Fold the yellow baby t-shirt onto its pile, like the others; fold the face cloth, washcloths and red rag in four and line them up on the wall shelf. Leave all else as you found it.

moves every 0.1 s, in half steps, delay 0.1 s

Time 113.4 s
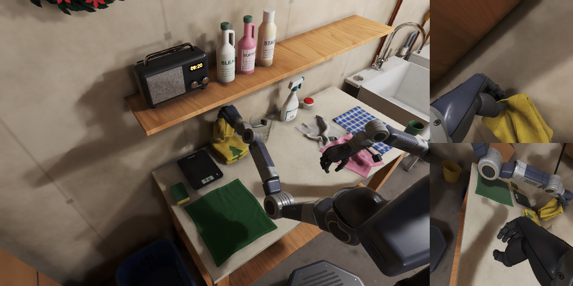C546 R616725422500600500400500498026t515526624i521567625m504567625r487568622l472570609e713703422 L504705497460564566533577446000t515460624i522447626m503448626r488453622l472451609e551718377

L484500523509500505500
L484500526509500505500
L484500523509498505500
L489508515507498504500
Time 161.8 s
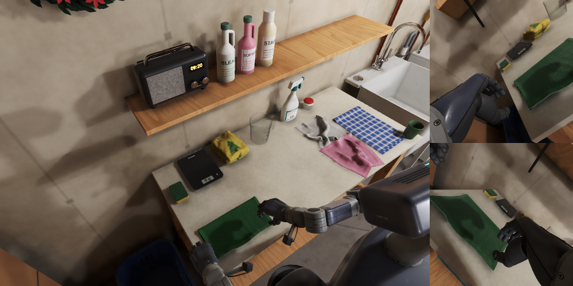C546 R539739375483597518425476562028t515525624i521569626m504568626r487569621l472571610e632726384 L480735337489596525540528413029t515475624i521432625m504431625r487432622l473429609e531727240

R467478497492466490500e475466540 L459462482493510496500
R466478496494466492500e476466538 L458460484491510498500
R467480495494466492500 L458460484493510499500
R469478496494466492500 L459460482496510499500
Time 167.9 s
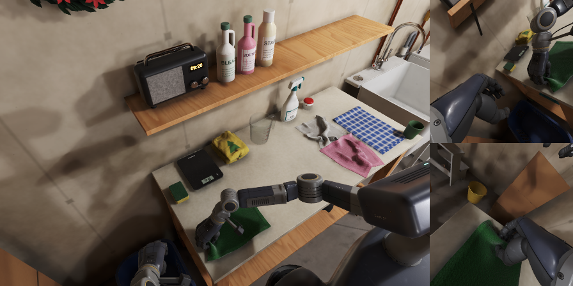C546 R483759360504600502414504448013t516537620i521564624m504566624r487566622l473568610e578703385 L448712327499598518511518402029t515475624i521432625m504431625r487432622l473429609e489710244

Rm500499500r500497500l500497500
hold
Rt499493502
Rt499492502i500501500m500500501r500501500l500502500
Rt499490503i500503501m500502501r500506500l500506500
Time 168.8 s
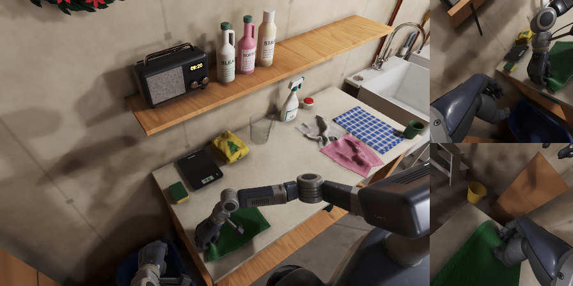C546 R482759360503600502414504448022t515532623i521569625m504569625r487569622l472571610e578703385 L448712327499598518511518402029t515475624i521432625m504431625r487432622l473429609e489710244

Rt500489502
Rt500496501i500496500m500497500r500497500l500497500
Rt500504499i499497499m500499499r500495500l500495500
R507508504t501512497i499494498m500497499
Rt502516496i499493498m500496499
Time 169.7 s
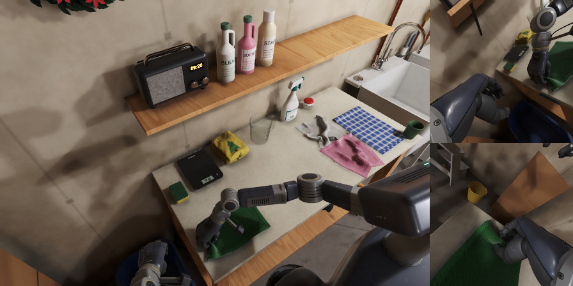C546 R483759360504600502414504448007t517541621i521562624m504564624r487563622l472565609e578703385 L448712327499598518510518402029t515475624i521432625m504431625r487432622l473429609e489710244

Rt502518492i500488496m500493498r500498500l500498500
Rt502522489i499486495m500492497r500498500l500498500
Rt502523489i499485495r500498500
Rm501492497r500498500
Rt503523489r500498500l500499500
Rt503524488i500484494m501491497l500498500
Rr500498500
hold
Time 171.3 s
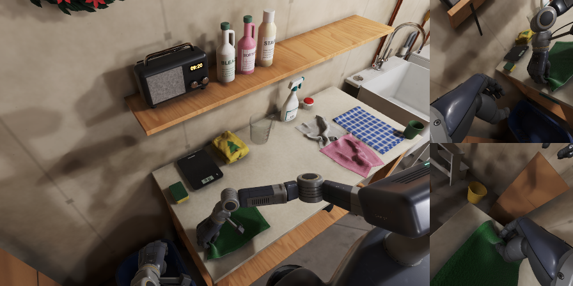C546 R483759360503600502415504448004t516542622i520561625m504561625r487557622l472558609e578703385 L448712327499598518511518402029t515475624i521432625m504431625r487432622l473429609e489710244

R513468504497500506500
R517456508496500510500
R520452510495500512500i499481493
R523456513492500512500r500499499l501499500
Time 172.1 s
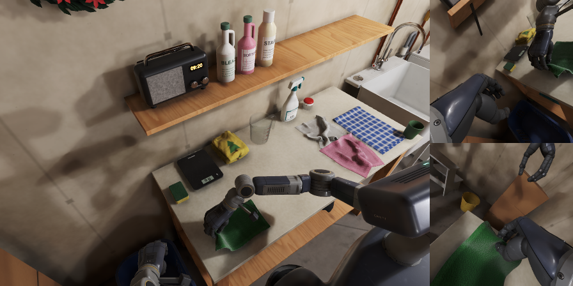C546 R491743365488599493415487449003t518543622i523561626m504561626r487555621l473557609e592706393 L448712327499598518511518402029t515475624i521432625m504431625r487432622l473429609e489710244

R542476522492500512500i497480492
R542480522491500513500
R544486523491500513500
R545490525491500513500
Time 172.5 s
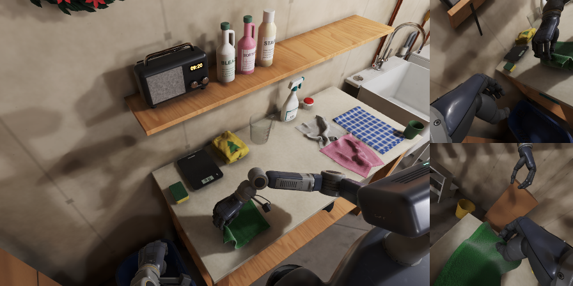C546 R498738369479597488417476450003t516544622i520562626m503561626r487554622l473557609e604711395 L448712327499598518511518402029t515475624i521432625m504431625r487432622l473429609e489710244

R547494526491500513500
R545500527492500512500t503525487
R545506527492500512500e549524485
R545510525492500512500
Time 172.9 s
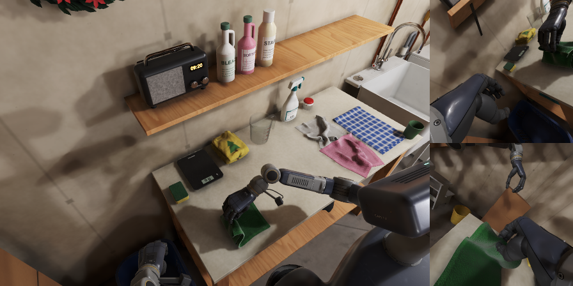C546 R508737375469593481420463452002t516544621i520562626m503561626r487554622l473557609e616718392 L448712327499598518511518402029t515475624i521432625m504431625r487432622l473429609e489710244

R544512523492500512500m501488495
R544516523492500512500
R541524523493500510500
R538530521493500510500t503525487
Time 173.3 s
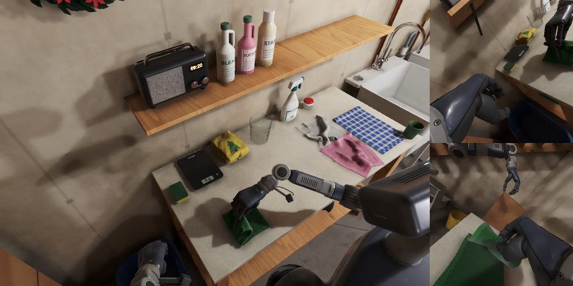C546 R517740380460589476424454455002t516544621i520562626m503561626r487555622l473557609e626725386 L448712327499598518511518402029t515475624i521432625m504431625r487432622l473429609e489710244

R535532518493498510500l500499500
R535534518493500510500
R532536518493500510500
R529538515493500510500r500499500
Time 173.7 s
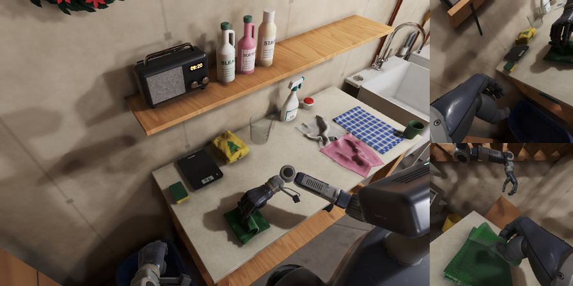C546 R523747384454584472428446457002t516545621i520562626m503561626r487555622l473556609e631730378 L448712327499598518511518402029t515475624i521432625m504431625r487432622l473429609e489710244

R523532510495500509500
R516522506
R509510502499500501500
R504502501
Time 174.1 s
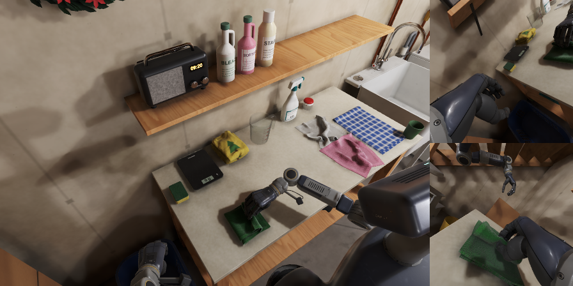C546 R528754386449580469431440459002t516545621i520563626m503562626r487554622l473556609e633733373 L448712327499598518511518402029t515475624i521432625m504431625r487432622l473429609e489710244

hold
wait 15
Rt503522488i500479492m501488495r501500500l500501501
Rt501509496i501488496m501495497r500505500l499506501
R503498500t499490502i501500499m501503499r500511500l500508500
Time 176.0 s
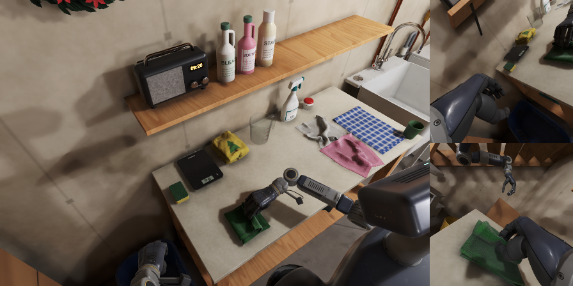C546 R528754386449580469431440459002t516545621i520563626m503562626r488555622l473556609e633733373 L448712327499598518511518402029t515475624i521432625m504431625r487432622l473429609e489710244

Rt499480503i501506499m501507499r500509499l500510500
Rt498479503i500508499m500508499r500511500l500508500
Rt499485501i500507500m500506500l500508500
Rt500495500i500502500m500502500
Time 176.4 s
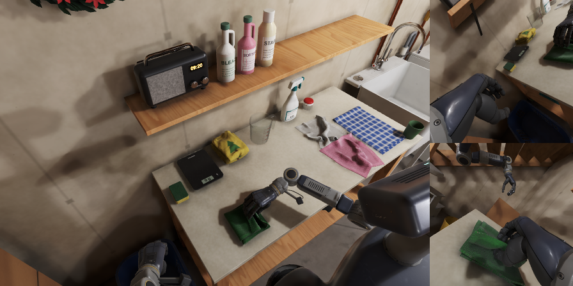C546 R528754386449580469431440459028t515526624i521569625m504569625r487567622l472567610e633733373 L448712327499598518511518402029t515475624i521432625m504431625r487432622l473429609e489710244

Rt501500500
Rt500501500
R501498499t500501500
Re503496508
R503496500i500501500r500499500
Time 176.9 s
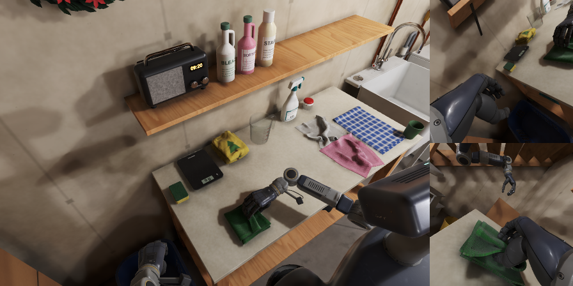C546 R528754386449580469431440459031t515524624i521569625m504570625r487570622l473571609e633733373 L448712327499598518511518402029t515475624i521432625m504431625r487432622l473429609e489710244

Rt500504500i500499500m500499500r500495500l500495500
R503496500t500507499i500497500m500498500
Rt500507499
Rt500504499m500498500r500497500l500498500
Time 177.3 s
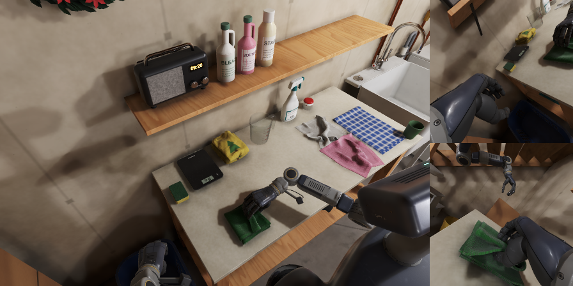C546 R528753386449580469431440459027t515527624i521568625m504569625r487566622l472568609e633732373 L448712327499598518511518402029t515475624i521432625m504431625r487432622l473429609e489710244

R503498500t500501500l500498500
Rt500499501r500498500l500498500
Rt500498501m500499500r500498500l500498500
hold
R501498499m500499500r500498500l500498500
R506498500
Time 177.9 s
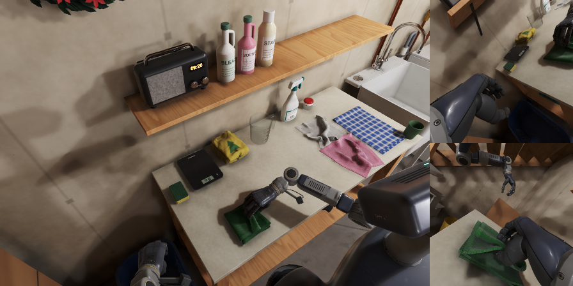C546 R528753386449580469431440459022t515529624i521566625m504566625r487562622l472564609e633732374 L448712327499598518511518402029t515475624i521432625m504431625r487432622l473429609e489710244

R516498506503500497500
R528496514504500493500
R539494522507498490500
R544490526511498485500
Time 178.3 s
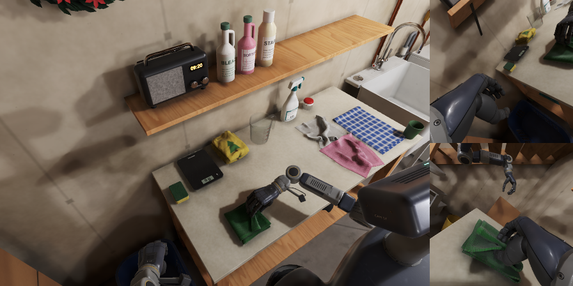C546 R532752389452583471429444458022t515529624i521566625m504566625r487561622l472563609e635732374 L448712327499598518511518402029t515475624i521432625m504431625r487432622l473429609e489710244

R539480522512500481500
R528468514513500479500t500499500
R510460504514500478500t500495500i500503500m500503500r500509500l500509500
R493456493514500478500e494462554
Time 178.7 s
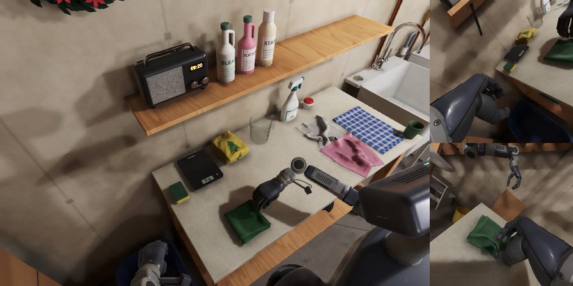C546 R539748393464591479422458453023t515528624i521566625m504566625r487561622l472563609e638729378 L448712327499598518511518402029t515475624i521432625m504431625r487432622l473429609e489710244

R477456484514500478500
R466456478514500478500
R462456474513500479500
R460464472512500481500
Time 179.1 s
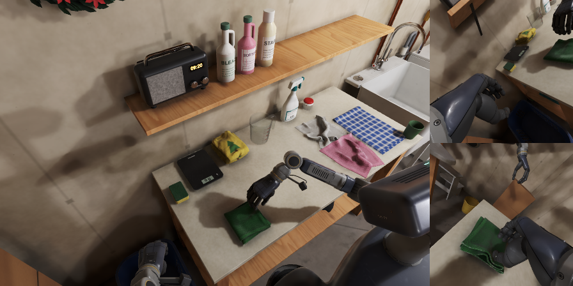C546 R534739390481598489417478449030t515524624i521569625m504569625r487570622l472571609e635720390 L448712327499598518511518402029t515475624i521432625m504431625r487432622l473429609e489710244

R457482470512500481500
R453498468512500481500
R450506469510500482500
R455506470511500485500e434464516
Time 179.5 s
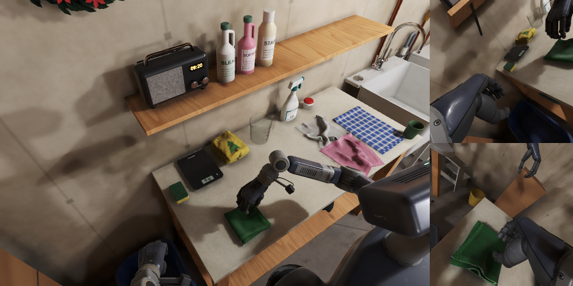C546 R524736384496600497415495448030t515524624i521569625m504569625r487570622l472571609e622711399 L448712327499598518511518402029t515475624i521432625m504431625r487432622l473429609e489710244

R465506476508500488500e448470510
R479504484507500493500
R493502493503500497500
R501498499
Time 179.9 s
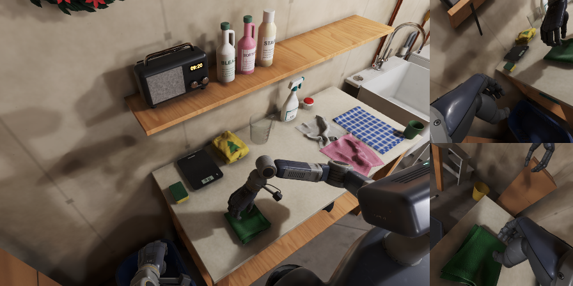C546 R517737380505600503415505448030t515524624i521569625m504569625r487570622l472571609e610705401 L448712327499598518511518402029t515475624i521432625m504431625r487432622l473429609e489710244

hold
hold
hold
R500504497t500497500i500503500m500503500r500503500l500503500
R497510494501500499500t500489500i500511500m500511500r500511500l501510500
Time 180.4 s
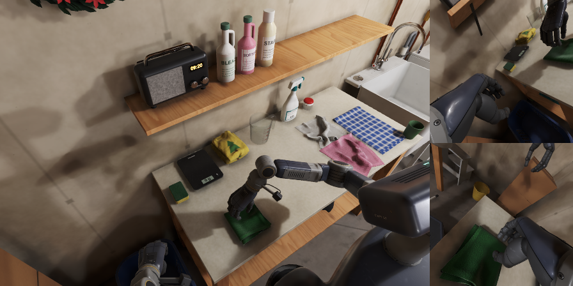C546 R517737380504600502415505448030t515524624i521569625m504569625r487570622l472571609e610705401 L448712327499598518511518402029t515475624i521432625m504431625r487432622l473429609e489710244

R494516492m500511500
R491520492503500497500l500508500
R491522492
R491522492503500497500
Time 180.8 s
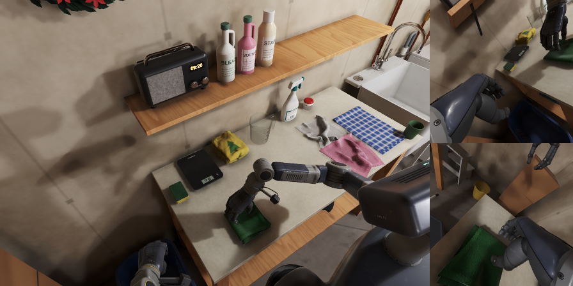C546 R515741379506600503415507448050t515514624i521580625m504580625r487580622l473581609e607705400 L448712327499598518511518402029t515475624i521432625m504431625r487432622l473429609e489710244

R492522490
R491522489501500499500
R491522492501500499500
R495524493501500499500
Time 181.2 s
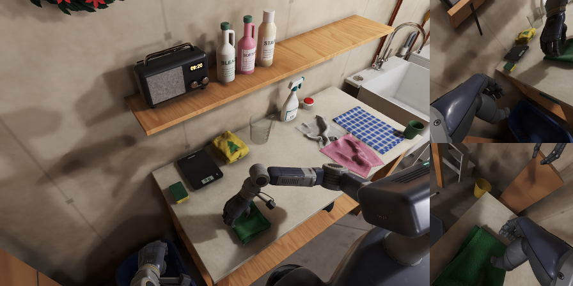C546 R513746377508600505415509448052t515513624i521580625m504580625r487581622l472583609e605706399 L448712327499598518511518402029t515475624i521432625m504431625r487432622l473429609e489710244

R500526497
R501524499
R503524500
R503526500e503504497
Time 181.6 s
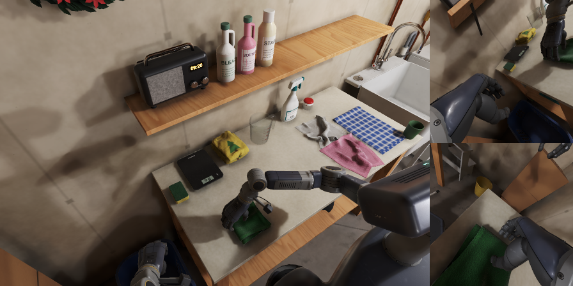C546 R512751376509599505415510448052t515513624i521580625m504580625r487581622l472583610e604708397 L448712327499598518511518402029t515475624i521432625m504431625r487432622l473429609e489710244

R503522500
R503514500
hold
hold
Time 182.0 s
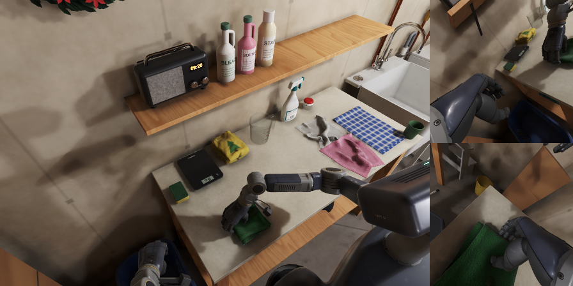C546 R512756376509599505415510448052t515513624i521580625m504580625r487581622l472583610e604709397 L448712327499598518511518402029t515475624i521432625m504431625r487432622l473429609e489710244

hold
R503500500
R503504500
R503506500
R503506500
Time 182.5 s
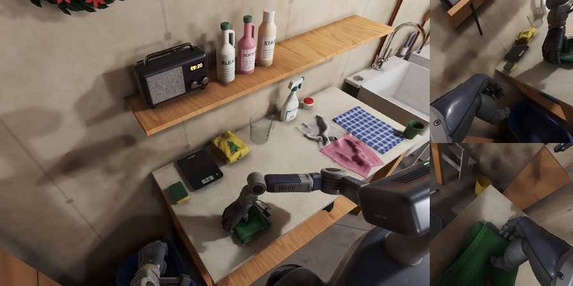C546 R512757377509599505415510448052t515513624i521580625m504580625r487581622l472583610e604709396 L448712327499598518511518402029t515475624i521432625m504431625r487432622l473429609e489710244

R503506500
R504506498
R504506498
hold
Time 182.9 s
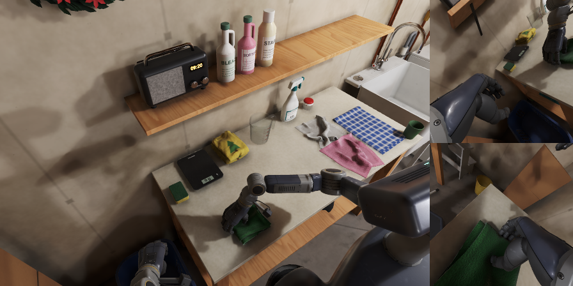C546 R512758376509599505415510448052t515513624i521580625m504580625r487581622l472583610e604710396 L448712327499598518511518402029t515475624i521432625m504431625r487432622l473429609e489710244

R503504500t500500501
R503504500
R503504500
hold
Rt500503500i500498501m500499500r500494500l500494500
Rt500510499i500495500m500497500
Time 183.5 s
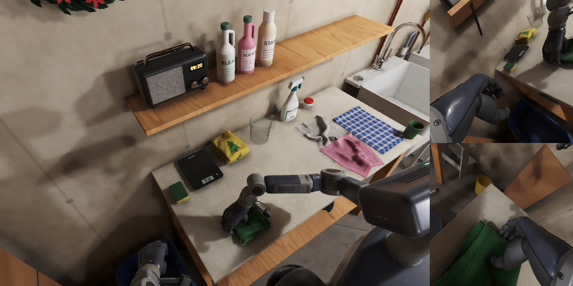C546 R511758376509599506415511449052t515513625i521580625m504580625r487581622l472583610e604710396 L448712327499598518511518402029t515475624i521432625m504431625r487432622l473429609e489710244

Rt501516497i500492499m500496499
Rt501517497i500492499m500495499r500497500l500497500
Rt501516497i500493499m500495499r500497500l500496500
Rt501508499i500496500m500496500r500496500l500496500
